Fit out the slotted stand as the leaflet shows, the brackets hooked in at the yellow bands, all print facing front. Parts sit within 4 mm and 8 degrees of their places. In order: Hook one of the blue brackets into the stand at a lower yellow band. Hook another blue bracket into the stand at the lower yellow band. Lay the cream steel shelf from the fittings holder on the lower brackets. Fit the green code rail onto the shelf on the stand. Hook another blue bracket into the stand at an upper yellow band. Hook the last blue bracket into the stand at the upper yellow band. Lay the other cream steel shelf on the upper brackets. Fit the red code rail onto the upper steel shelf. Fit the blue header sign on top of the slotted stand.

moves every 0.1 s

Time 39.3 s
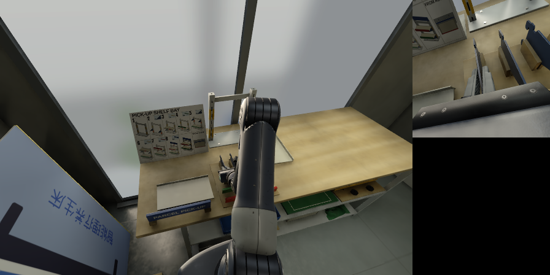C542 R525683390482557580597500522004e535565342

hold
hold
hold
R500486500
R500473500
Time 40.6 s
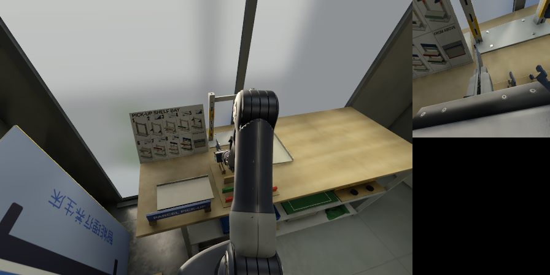C542 R520671412481557580597500523003e529558336

R488503547500501500500
R489504544
R492503535
R495501525
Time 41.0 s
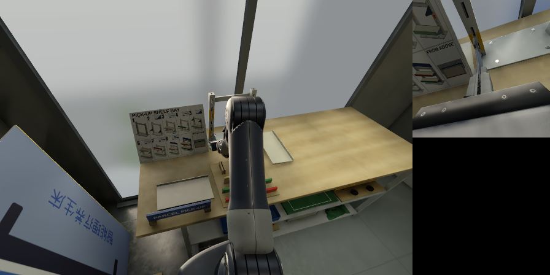C542 R515673431482557580597499522003e525566342

R498499512
R499499503
R500499499
hold
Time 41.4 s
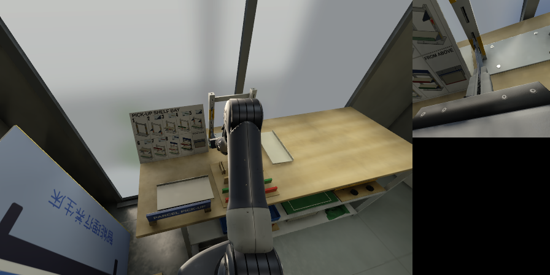C542 R514673435482557580597499522003e525567343

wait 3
R501498498
hold
hold
R500499499
hold
R500499501
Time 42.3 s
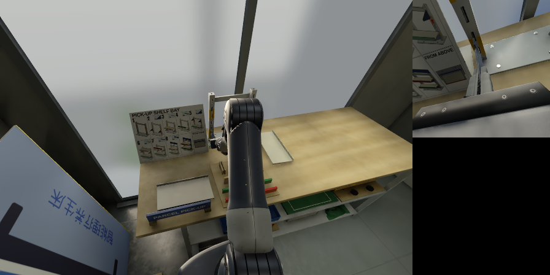C542 R514673434482557580597499522003e525567343

R499498504500500500500
R499498507
R498499508
R498499508
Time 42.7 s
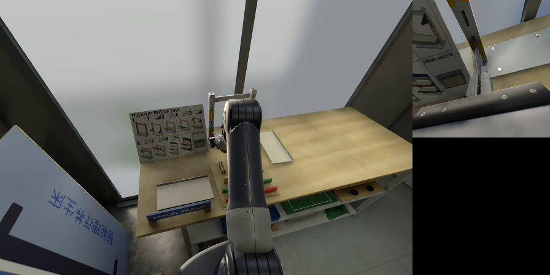C542 R514673438482557580598499522003e525568344

R498499510
R498500509
R499502504
R500505500
